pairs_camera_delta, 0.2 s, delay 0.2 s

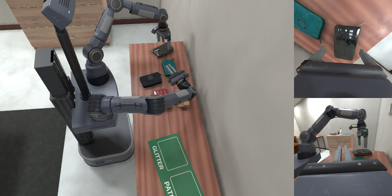R 136 -198 1392, -55 -76 35, 83 -46 30, 8. L 124 -399 1614, 9 65 75, -58 -58 57, 110. Base. Camera 1210, 1 -55 -84

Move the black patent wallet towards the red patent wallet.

R: position x=+0 y=+0 z=+0 rotation rx=+0.0 ry=-0.1 rz=-0.1 grip=+1 | L: position x=+0 y=+18 z=+24 rotation rx=+0.0 ry=-0.1 rz=+0.7 | base forward=+0 left=+0 turn_left=+0.0
